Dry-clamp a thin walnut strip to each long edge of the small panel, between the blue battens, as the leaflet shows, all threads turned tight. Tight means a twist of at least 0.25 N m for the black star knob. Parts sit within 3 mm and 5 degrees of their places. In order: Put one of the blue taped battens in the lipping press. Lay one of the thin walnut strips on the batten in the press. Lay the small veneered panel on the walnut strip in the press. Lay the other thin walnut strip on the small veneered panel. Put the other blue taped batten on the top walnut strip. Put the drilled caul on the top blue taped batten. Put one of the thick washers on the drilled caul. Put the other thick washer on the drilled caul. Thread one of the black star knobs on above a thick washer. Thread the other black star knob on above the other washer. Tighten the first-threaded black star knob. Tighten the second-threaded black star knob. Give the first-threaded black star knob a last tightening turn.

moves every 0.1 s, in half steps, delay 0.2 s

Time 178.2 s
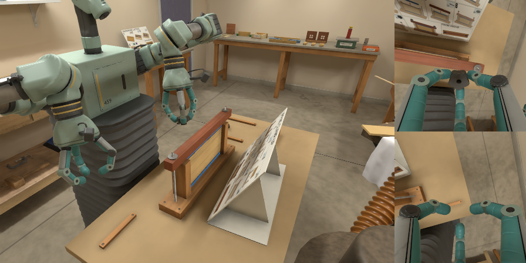C529 R436595363520595476405513472040t500472632i524513633m476514633e361550350 L486583418511597478520476405034t500524647i524486646m480488646e507530499

L474530422531508514500
L483546453519506509500
L492548477510504506500
L498534494
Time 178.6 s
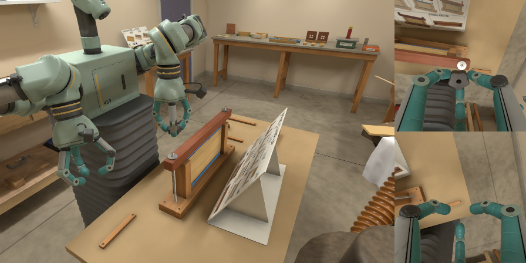C529 R436595362520595476405513472040t500472632i524513633m476514633e361550350 L481585402501600497515497401034t500524647i524486646m480488646e492529477

L501518502
hold
hold
L497498503
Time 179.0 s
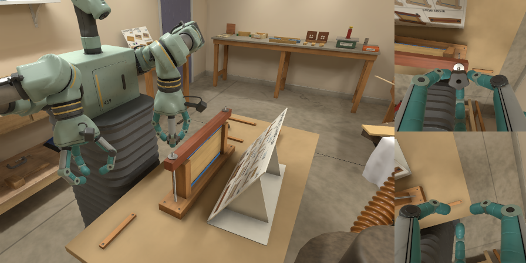C529 R436595363520595476405512472040t500472632i524513633m476514633e361549350 L481591400499600500514500401034t500524647i524486646m480488646e490534471

Lt501491497m510506496
hold
hold
hold
hold
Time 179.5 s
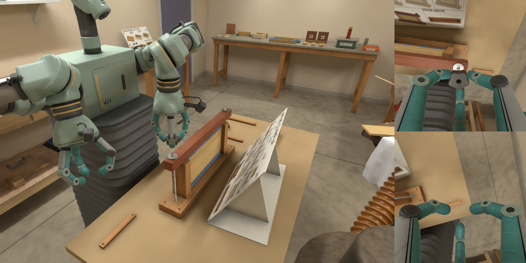C529 R436595362520595476405513472040t500472632i524513633m476514633e361550350 L480591400500600500514500401034t500524647i524486646m480488646e490534471

L500498506
L500498508
hold
hold
hold
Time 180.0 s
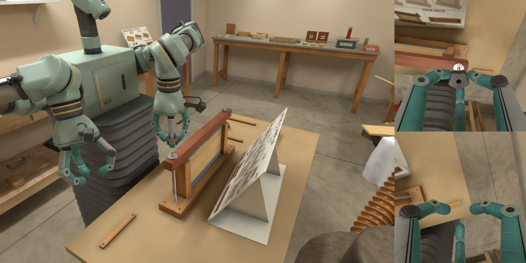C529 R436595363520595476405513472040t500472632i524513633m476514633e361550350 L480591400500600500514500401034t500524647i524486646m480488646e490534471

hold
L495514505502500499500
L493530506
L493538504501502498500
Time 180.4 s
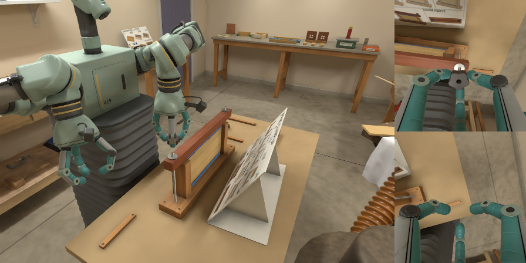C529 R436595363520595476405513472040t500472632i524513633m476514633e361550350 L481591401500600500514500401034t500524647i524486646m480488646e490534472

L495534504
L497524505
L497518505500500500500
L499512504
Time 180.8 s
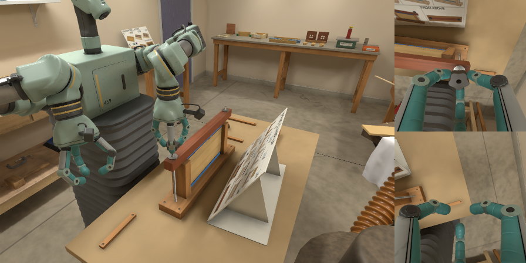C529 R436595362520595476405513472040t500472632i524513633m476514633e361550350 L480597401501600500513500401034t500524647i524486646m480488646e491536471

hold
hold
hold
hold
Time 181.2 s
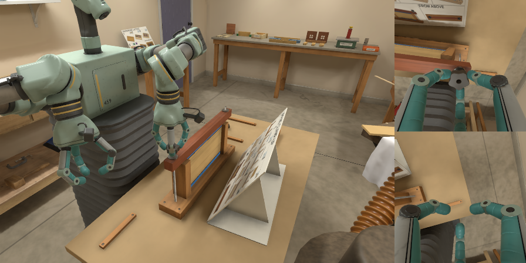C529 R436595363520595476405513472040t500472632i524513633m476514633e361550350 L480599401500600501514501401034t500524647i524486646m480488646e492538471

hold
Li487507495m509505497
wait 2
L499502504
L499506504
L499508504
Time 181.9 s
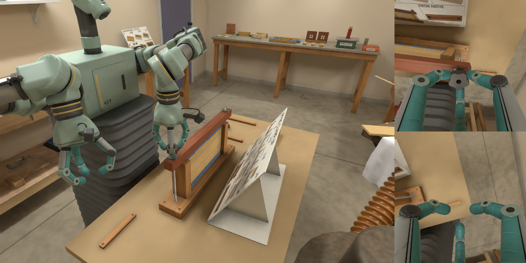C529 R436595363520595476405513472040t500472632i524513633m476514633e361550350 L480599401500600501514501401034t500523647i523485646m479488647e492538471

hold
hold
hold
hold
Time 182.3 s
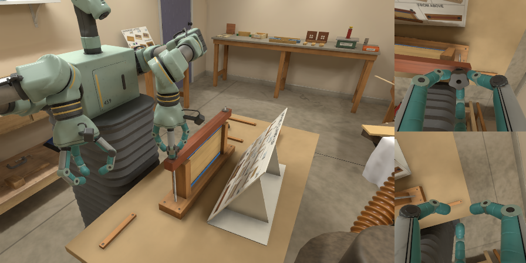C529 R436595362520595476405513472040t500472632i524513633m476514633e361550350 L480600401500600501514500401034t500523647i523485646m479488647e492539471

hold
Li488509495m511505496
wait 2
Lt500495498i494504498m505502498
L499500504t500499500i499500500m499500500
Lt500501500i501499500m499499500
L500496506t500503500i502499500m498499500
L499476511498498499500t500504500i503498500m497498500
L502454522493494498500t500509500i507496500m492495500
L505454548484486494500t500511500i508496500m491494500
L509472578475480490500i505498500
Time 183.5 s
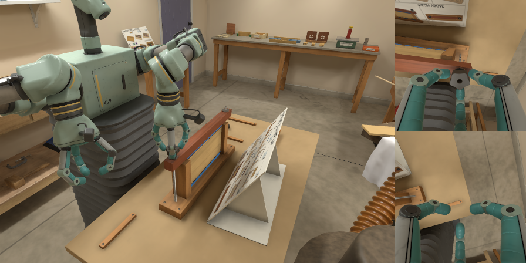C529 R436595362520595476405513472040t500472632i524513633m476514633e361550350 L480599402501600500514500401041t500528647i526484647m476487647e492538471

L513494598468474488500t500504500
L513508606463472487500e584514622
L511518607464468489500
L509524607467464493500
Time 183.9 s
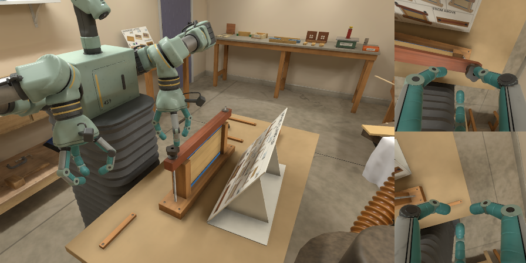C529 R436595363520595476405513472040t500472632i524513633m476514633e361549350 L482595412507599487524486404058t500537647i532481647m468481647e501534484

L510528611477460498500
L513530615487456504500
L515532614494452508500
L517534614497450511500
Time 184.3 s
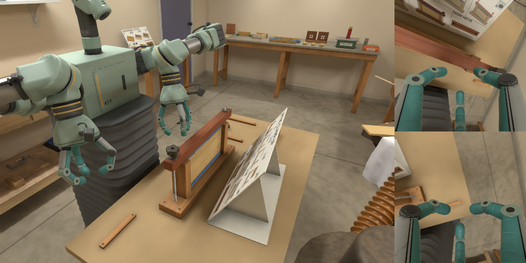C529 R436595363520595476405513472040t500472632i524513633m476514633e361550350 L484598426514595473539470413059t500537647i532481647m468481647e512538502

L518534609499450511500
L519532605499452511500
L520530600501452510500
L520528594503452512500
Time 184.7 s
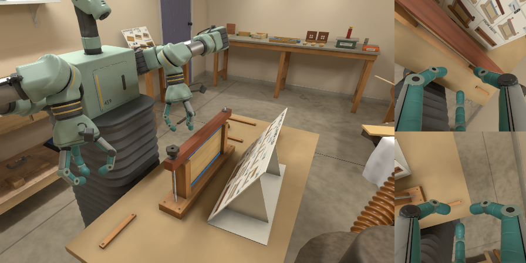C529 R436595363520595476405513472040t500472632i524513633m476514633e361550350 L487604446517595475564470429059t500537647i532481647m468481647e517542516

L523526589508452512500
L524526587511454516500
L525526584511454516500
L529526583511454516500
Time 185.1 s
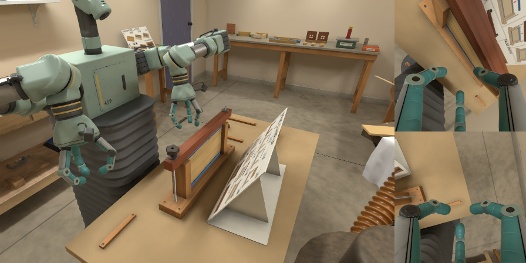C529 R436595363520595476405513472040t500472632i524513633m476514633e360550350 L490609461517597481582475448059t500537647i532481647m468481647e520547529

L531524583508452514500
L534526584508452512500
L536526585507452510500
L538526585505452509500
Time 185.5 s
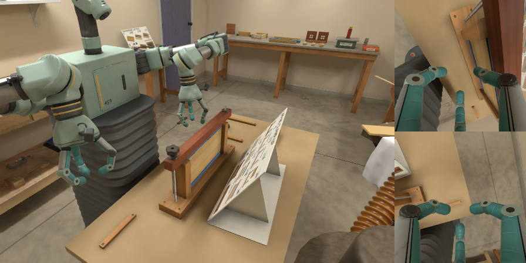C529 R436595363520595476405513472040t500472632i524513633m476514633e360550350 L495614474512599489594485470059t500537647i532481647m468481647e520551540

L540526584502450508500
L544526583501450504500
L546526583498450501500
L548526584497450497500e467522590
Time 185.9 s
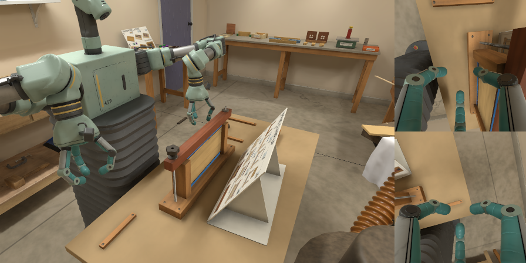C529 R436595363520595476405513472040t500472632i524513633m476514633e360550350 L501618487509599494599491496059t500537647i532481647m468481647e519556555

L550526584496450495500
L552526583495452491500
L555526584493452490500
L555528584492452488500
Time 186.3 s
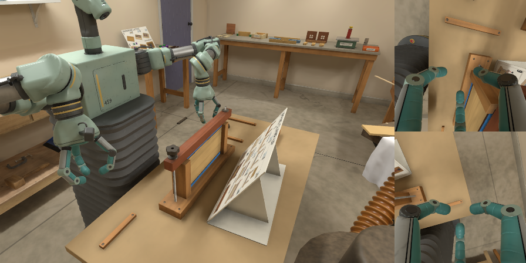C529 R436595363520595476405513472040t500472632i524513633m476514633e360550350 L509623500511599496597490523059t500537647i532481647m468481647e514561570

L555528586493452483500
L556530588493454481500
L559532592494454479500
L562534595495456483500
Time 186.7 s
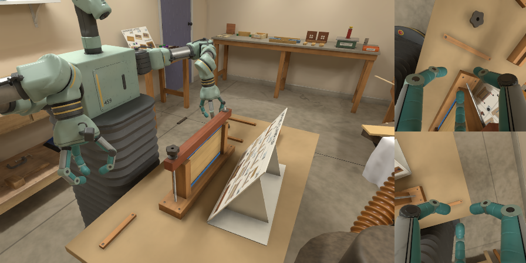C529 R436595363520595476405513472040t500472632i524513633m476514633e361550350 L518627513519598496586485548059t500537647i532481647m468481647e506565584

L561534593496458495500
L560534587498462509500
L552534577499468525500
L547532564499476535500
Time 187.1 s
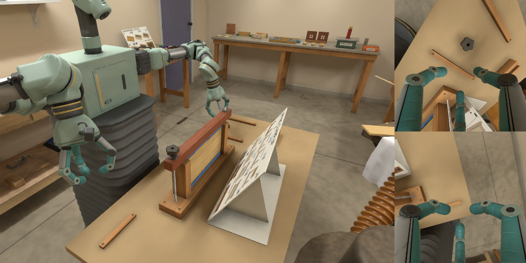C529 R436595363520595476405513472040t500472632i524513633m476514633e361550350 L528633528527596499571481568059t500537647i532481647m468481647e497569596

L537530552498480538500
L530532541499484534500
L520536528498488523500
L509540516500494515500
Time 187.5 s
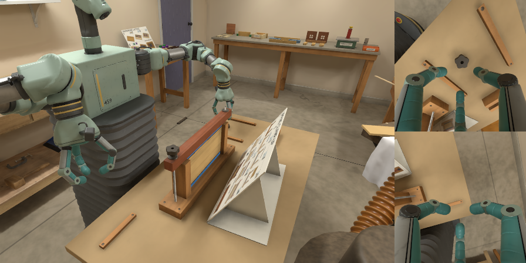C529 R436595363520595476405513472040t500472632i524513633m476514633e361550350 L535639538509600501563494577059t500537647i532481647m468481647e494570598

L502530508
hold
hold
hold
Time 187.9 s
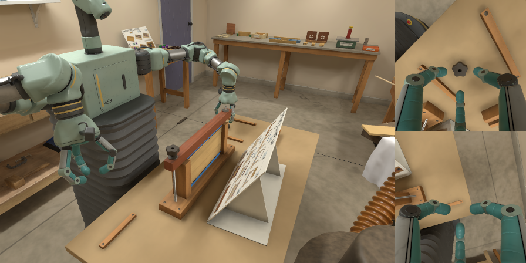C529 R436595363520595476405512472040t500472632i524513633m476514633e361550350 L537645541500600501561499579059t500537647i532481647m468481647e496571596

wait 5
L497496497
hold
hold
hold
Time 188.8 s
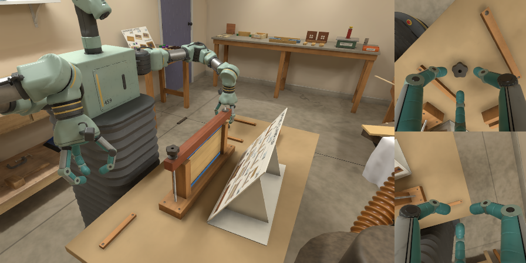C529 R436595363520595476405513472040t500472632i524513633m476514633e361550350 L537645541500600501561499579059t500537647i532481647m468481647e496572596

hold
L499518498498498501500e509498493
L499536498
L499548498
L498548499
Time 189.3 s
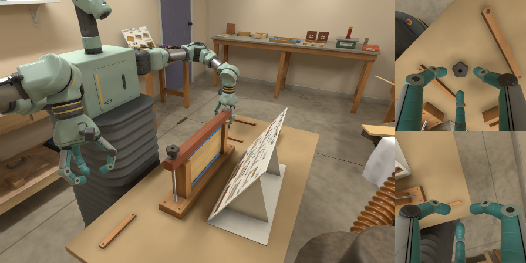C529 R436595363520595476405513472040t500472632i524513633m476514633e361550350 L537646540500600500560500580059t500537647i532481647m468481647e496572596

L498540501
L498532501
L498520501
hold
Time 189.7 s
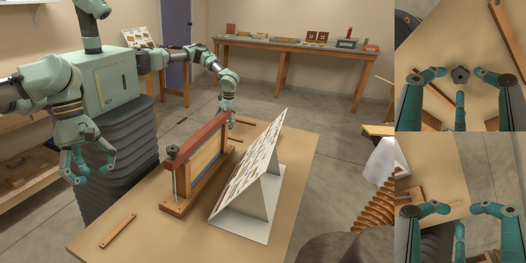C529 R436595363519595476405512472040t500472632i524513633m476514633e361550350 L537654540500600500560500580059t500537647i532481647m468481647e498573595

hold
hold
hold
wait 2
Lt500494500i496503500m505503500
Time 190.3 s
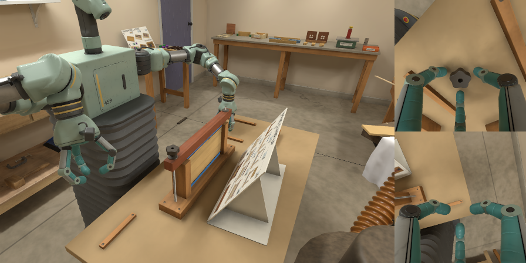C529 R436595363520595476405513472040t500472632i524513633m476514633e361550350 L537656540500600500560500580059t500537647i532481647m468481647e498574594

hold
Lt500494500i495503500m505503500
Lt500494500i495503500m505503500
Lt500494500i495502500m505503500
Lt500494500i495502500m505503500
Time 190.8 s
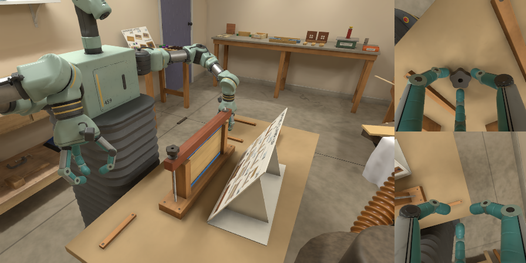C529 R436595363520595476405513472040t500472632i524513633m476514633e361550350 L537656540500600500560500580047t500531647i528484647m472484647e498574594

Lt500494500i495503500m506503500
Lt500499499i500501499m505503499
Li500501499m506503499
Lt500495498i496503498m504502498
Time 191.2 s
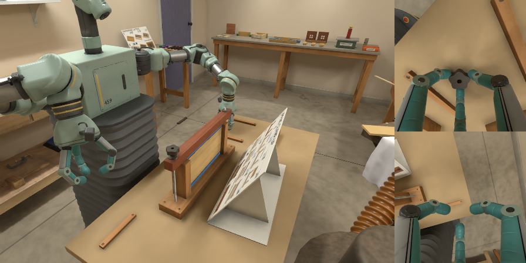C529 R436595363520595476405513472040t500472632i524513633m476514633e361550350 L537656540500600500560500580037t500525648i524485647m478487647e498574594

Lt500490497i490506497m506504497
Li489506497m507504497
L498492501m507505497
L498480501
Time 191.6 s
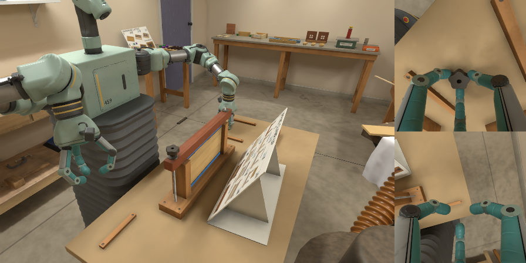C529 R436595363520595476405512472040t500472632i524513633m476514633e361550350 L537656540500600500560500580035t500524647i524486647m480488647e498574594

L498470501
L498464501m508505497
L498468501
hold
